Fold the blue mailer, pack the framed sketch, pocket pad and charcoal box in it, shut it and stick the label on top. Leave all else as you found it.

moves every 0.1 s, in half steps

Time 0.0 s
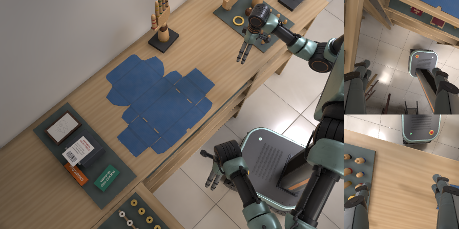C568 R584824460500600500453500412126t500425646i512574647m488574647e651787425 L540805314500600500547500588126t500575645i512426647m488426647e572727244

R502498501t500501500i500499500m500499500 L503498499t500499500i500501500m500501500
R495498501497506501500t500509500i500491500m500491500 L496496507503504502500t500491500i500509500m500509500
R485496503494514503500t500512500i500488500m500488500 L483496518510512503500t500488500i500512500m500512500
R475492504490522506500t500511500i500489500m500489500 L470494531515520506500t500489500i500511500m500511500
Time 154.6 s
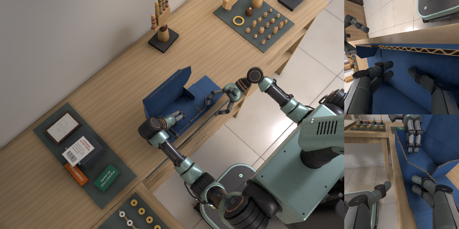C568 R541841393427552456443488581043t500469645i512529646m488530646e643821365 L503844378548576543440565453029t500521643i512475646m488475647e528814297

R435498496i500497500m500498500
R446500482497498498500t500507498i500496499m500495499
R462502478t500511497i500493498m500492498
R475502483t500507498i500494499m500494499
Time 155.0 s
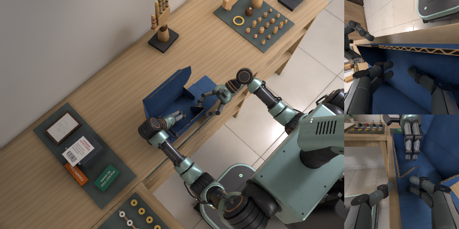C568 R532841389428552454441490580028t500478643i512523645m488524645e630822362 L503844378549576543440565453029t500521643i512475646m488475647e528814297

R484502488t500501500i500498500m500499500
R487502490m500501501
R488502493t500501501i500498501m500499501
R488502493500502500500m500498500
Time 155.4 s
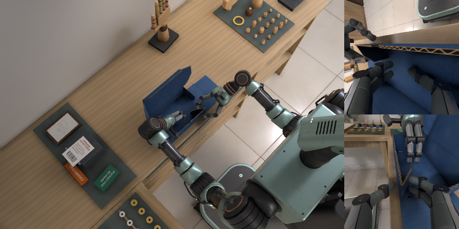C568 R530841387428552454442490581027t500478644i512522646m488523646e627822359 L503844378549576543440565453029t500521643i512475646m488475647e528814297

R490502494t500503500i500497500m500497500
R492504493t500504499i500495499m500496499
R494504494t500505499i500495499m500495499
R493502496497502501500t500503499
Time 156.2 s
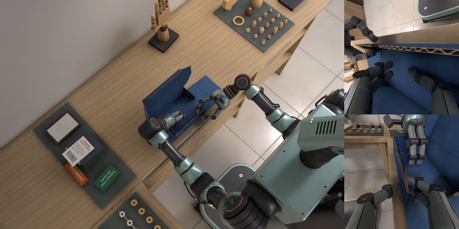C568 R529841384426551456444489582009t500488642i512515645m488514644e626823354 L503844378549576543440565453029t500521643i512475646m488475647e528814297

Ri500495499m500496500
Rt500501501i500497500m500499501
R500502507t500499501
R503502511t500490503i500507502m500508502
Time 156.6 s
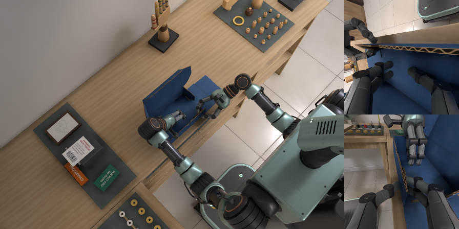C568 R529841384426552456444489582007t500489643i512514645m488513645e627823355 L503844378549576543440565453029t500521643i512475646m488475647e528814297

R505502515i500508502m500507502
R504502516t500491502i500509501
R507504516t500494501i500507500m500504500
R507504516t500495501i500506500m500504500
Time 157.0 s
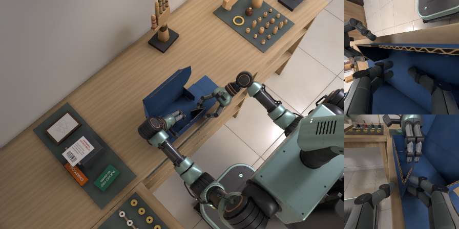C568 R531841387426552456444489582027t500478645i512525647m488520646e629823358 L503844378549576543440565453029t500521643i512475646m488475647e528814297

R510504515498498499500m500504500
R511502516t500495500i500504499m500505500
R513502517
R515502518t500496500m500504500
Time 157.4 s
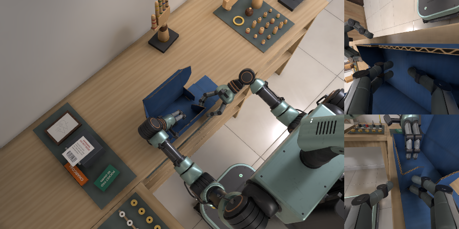C568 R535841390427551455443490581037t500473645i512530646m488525646e633822362 L503844378549576543440565453029t500521643i512475646m488475647e528814297

R519502523t500496500i500501500m500505500
R525502529501498503500t500495500i500501500m500505500
R525502536508490507500t500495500i500502500m500505500
R524498542517484510500t500496500i500503500m500504500
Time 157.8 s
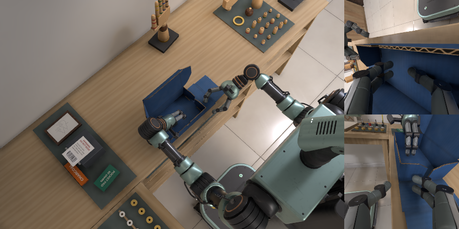C568 R541841396427551454440484578045t500468646i512531646m488531647e639821368 L503844378549576543440565453029t500521643i512475646m488475647e528814297

R518496543522480513500t500497500m500503500
R512496539523480516500m500502500
R506494536523478516500
R507494535526478515500t500498500i500502500m500502500
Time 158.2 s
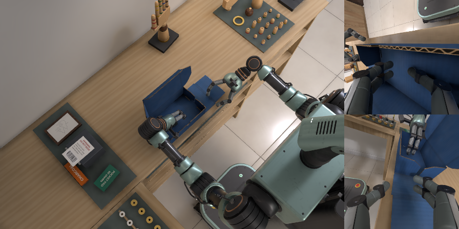C568 R544839403428551452432466565049t500466646i512533646m488533647e642818377 L503844378549576543440565453029t500521643i512475646m488475647e528814297

R504494533526478515500
R504496533525478517500t500498500i500502500m500502500
R502494532525480517500
R503496530526480515500
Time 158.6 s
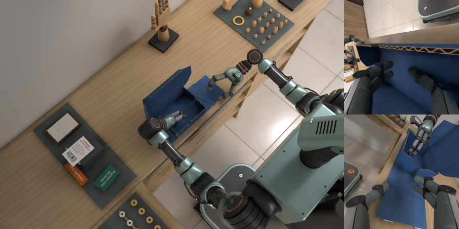C568 R546837410430551450429444543053t500464645i512534646m488534646e642816383 L503844378549576543440565453029t500521643i512475646m488475647e528814297

R501494531526478515500
R501494531523478516500t500499500i500501500m500501500
R501496531523480516500
R502496529525480517500
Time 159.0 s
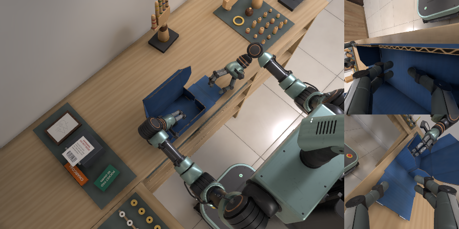C568 R547836416432552449432430520054t500464645i512535646m488535646e640813388 L503844378549576543440565453029t500521643i512475646m488475647e528814297

R502494529525478517500
R502496529525478517500i500501500m500501500
R501494531525480517500
R499494530526480515500
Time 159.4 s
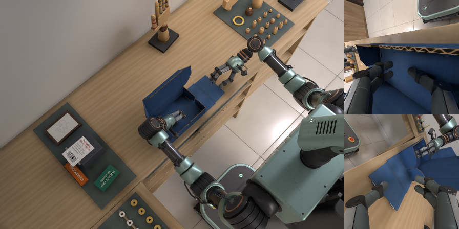C568 R549834422433553448441420495055t500463645i512535646m488536646e639811392 L503844378549576543440565453029t500521643i512475646m488475647e528814297

R499494530526480515500
R500496528525478517500
R502496529525478517500
R500494528523480516500
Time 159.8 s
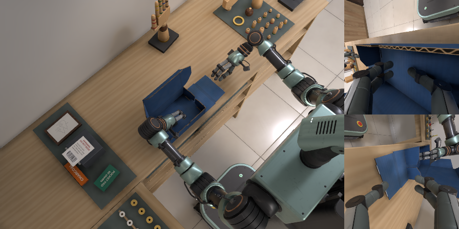C568 R550833428434554447454416471055t500463645i512536646m488536646e637808396 L503844378549576543440565453029t500521643i512475646m488475647e528814297

R497496517513490510500
R496502507
R496504502500500500500
hold
R495504501
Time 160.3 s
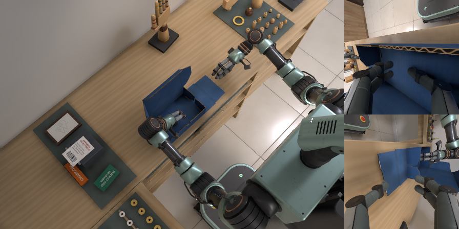C568 R550832429434554448458416466055t500463645i512536646m488536646e636808398 L503844378549576543440565453029t500521643i512475646m488475647e528814297

R493518500499498497500
R489534498499496497500
R486540496
R483538490
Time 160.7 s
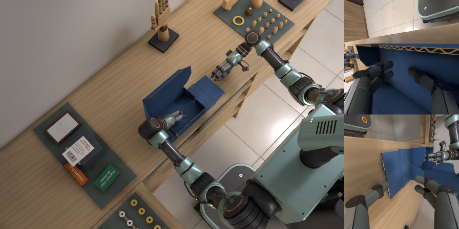C568 R549838428435554446458416466055t500463645i512536646m488536646e633808397 L503844378549576543440565453029t500521643i512475646m488475647e528814297

R480526486
R479510485
R479496488t500497500
R483486490
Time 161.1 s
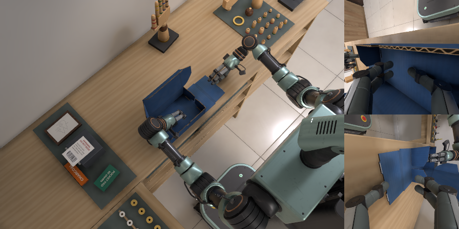C568 R546840426436555447457416465055t500463645i512536646m488536646e631810394 L503844378549576543440565453029t500521643i512475646m488475647e528814297

R483476490497498501500
R485468491497498501500
R480464486t500505500
R474464480t500507500
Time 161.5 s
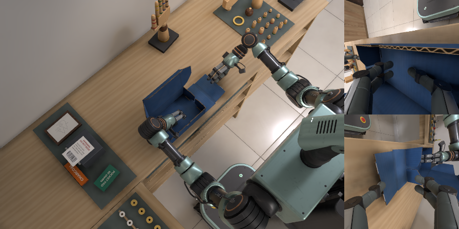C568 R545834424436556446457417465061t500457645i512536646m488536646e631810395 L503844378549576543440565453029t500521643i512475646m488475647e528814297

R463464469t500509501
R453464461t500510501
R456472465t500510501
R472484481t500505501
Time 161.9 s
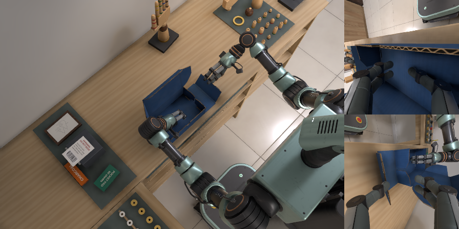C568 R539825419437556447457417464051t500467645i512536646m488536646e627811393 L503843378549576543440565453030t500522643i512475646m488475647e527814297

R510492515496502502500t500500501
R541502545
R548528552t500498500
R537552543t500497500
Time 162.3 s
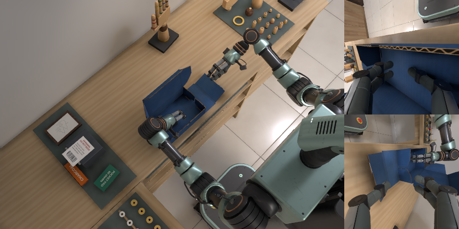C568 R545826425436555446458416465051t500467646i512536646m488536646e632808397 L503844378549576543440565453030t500521643i512475646m488475647e528814297

R515572523t500496499
R497574505
R492548498 Lt500541503
R496520500t500499500
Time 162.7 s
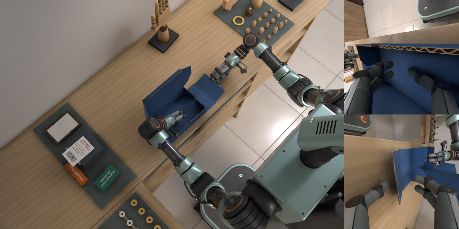C568 R547839427436554446458416466055t500463645i512536646m488536646e632809396 L503844378549576543440565453029t500521643i512475646m488475647e528814297

hold
hold
hold
hold
R474502485498504499500
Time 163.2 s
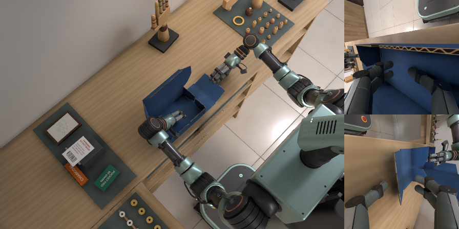C568 R547839427436554446458416466056t500463645i512536646m488536646e632809395 L503844378549576543440565453029t500521643i512475646m488475647e528814297

R457498467497508498500
R452476463497506498500
R458450468496502500500
R462436470
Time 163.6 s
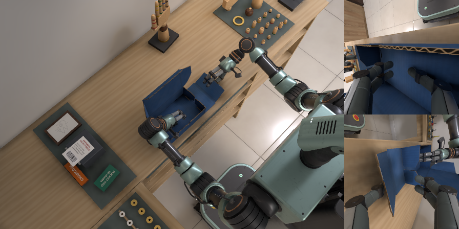C568 R540836420434554448456416469056t500463645i512536646m488536646e629812391 L503844378549576543440565453029t500521643i512475646m488475647e528814297

R462430470496500502500
R458434466496500502500t500501500
R452442463496500502500t500502500
R447452457496500502500
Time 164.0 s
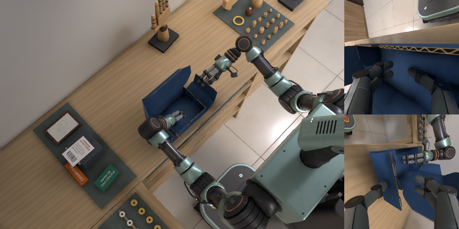C568 R531819412433551447457414471057t500461646i512536646m488536646e622813389 L503844378549576543440565453029t500521643i512475646m488475647e528814297

R442466452496502502500
R438478447495502501500t500503500
R441492451495500501500t500501500
R467510478495500501500t500504499i500497500m500497500
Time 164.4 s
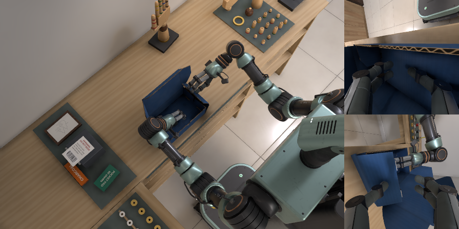C568 R519813401432549446459413474055t500463646i512536646m488536646e611814381 L503844378549576543440565453029t500521643i512475646m488475647e528814297

R500522507495502501500t500507499i500494500m500494500
R531520537495502501500t500512498i500490499m500490499 Lt500541503
R553512557t500511498i500489498m500489498
R559512565t500495501i500503500m500503500
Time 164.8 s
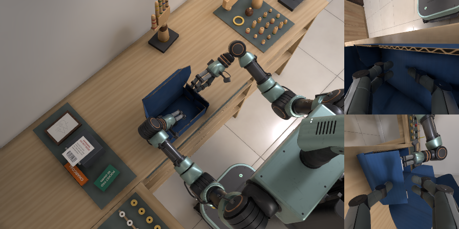C568 R525816406431547445459412477036t500474644i512527645m488527646e618814385 L503844378549576543440565453029t500521643i512475646m488475647e528814297

R558518562497502501500t500490502i500506501m500506501 Lt500540503
R557526561t500488502
R555534560t500496501
R557540557498500499500
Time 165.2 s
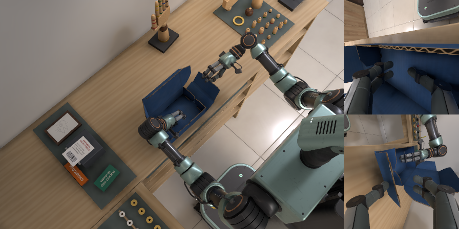C568 R538821419430546445460411478051t500464646i512532646m488532647e630810394 L503844378549576543440565453029t500521642i512475646m488475647e528814297

R557542552497502498500t500502500
R556544547
R552544542498500499500
R533532527
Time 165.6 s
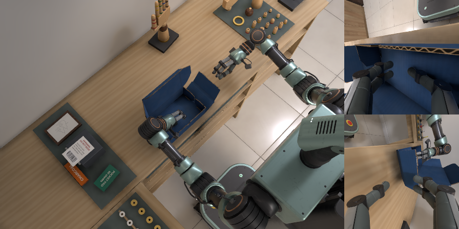C568 R551830429430545445459411480050t500465646i512533646m488533647e639807398 L503844378549576543440565453029t500521642i512475646m488475647e528814297

Lt500540504
hold
hold
hold
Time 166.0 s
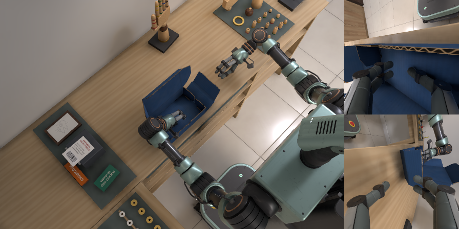C568 R553831430430545445459411480050t500466646i512533646m488533647e640807398 L503844378549576543440565453029t500521642i512475646m488475647e528814297

hold
R495502501
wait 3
R473518482493496512500t500502500i500499500m500499500
R451530464484492523500t500508498i500495499m500494499
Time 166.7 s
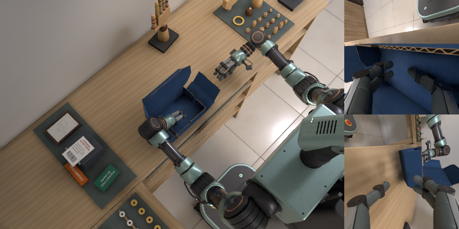C568 R551832428429542443462409481049t500466646i512533646m488533647e638808398 L503844378549576543440565453029t500521642i512475646m488475647e528814297

R442524456483492525500t500503500i500498500m500498500
R444508457488492521500t500508498i500494499m500493499
R445494456494496515500t500498501i500500501m500501501
R445486456497498510500
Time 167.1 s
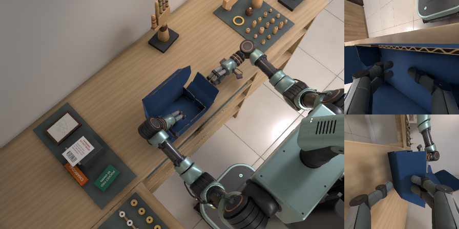C568 R538833417427523436479403488040t500471645i512528646m488528646e628811392 L503844378549576543440565453029t500521642i512475646m488475647e528814297

R442486452499498506500
R440488453502498504500i500502500m500501500
R441494454509500496500
R446498459515500490500i500501500
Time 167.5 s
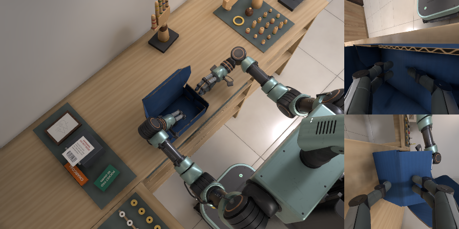C568 R527831406427526436480403484044t500469646i512531646m488530647e622814385 L503844378549576543440565453029t500521642i512475646m488475647e528814297

R457504467519500483500 Lt500540504
R468506479525500478500
R481510489527500474500i500499500
R485516494525502473500i500499500
